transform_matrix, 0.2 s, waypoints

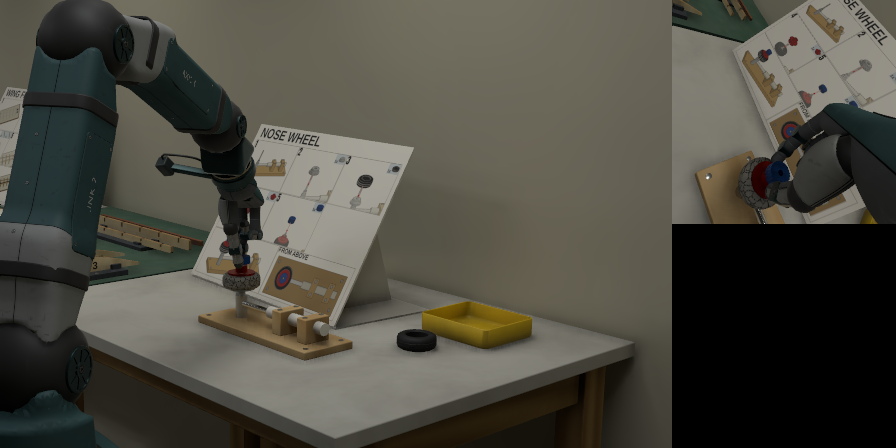R 521 332 956, 0 0 -100, 83 56 0, 9, tips 10 29 124, 20 62 125, 7 45 70. Base. Camera -364 -1057 1314, 60 78 -18, 80 -61 2
matrix: -0.559 0.829 -0.001 0.521 0.829 0.559 0.003 0.332 0.003 0.001 -1.000 0.956; gripper: 0.009; thumb: 0.010 0.029 0.124; index: 0.020 0.062 0.125; middle: 0.007 0.045 0.070
base: 0.000 0.000 0.000

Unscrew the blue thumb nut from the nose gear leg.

matrix: -0.558 0.830 -0.001 0.521 0.830 0.558 0.002 0.331 0.002 0.000 -1.000 0.956; gripper: 0.000; thumb: 0.011 0.051 0.120; index: 0.021 0.043 0.119; middle: 0.007 0.045 0.069
base: 0.000 0.000 -0.001
